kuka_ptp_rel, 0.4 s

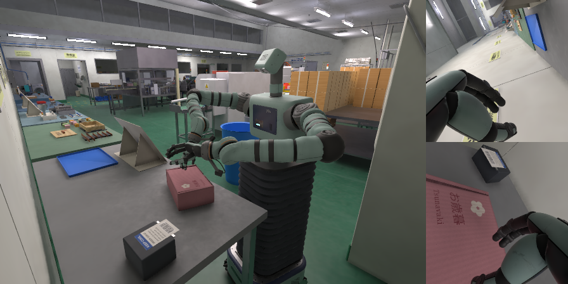R joints 97 45 -96 107 70 -59 81, 502 -30 133, 6 -8 -100, 84 55 0, 54, tips 13 6 105, 18 72 105, 3 73 105. L joints 64 68 -62 97 -63 -1 84, 640 186 272, 94 -11 -32, 1 95 -30, 26, tips 13 -20 105, 18 -58 106, 4 -58 105. Torso joints 290. Base. Camera 807 838 545, -43 -85 -31, -89 45 -1

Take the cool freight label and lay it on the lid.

R: PTP_REL {A1 0.72, A2 0.64, A3 0.72, A4 -12.46, A5 26.99, A6 10.00, A7 -50.52}
R: GRIP(54.3)
L: PTP_REL {A1 30.63, A2 -1.27, A3 -40.24, A4 0.49, A5 37.78, A6 -21.47, A7 -23.33}
L: GRIP(25.4)
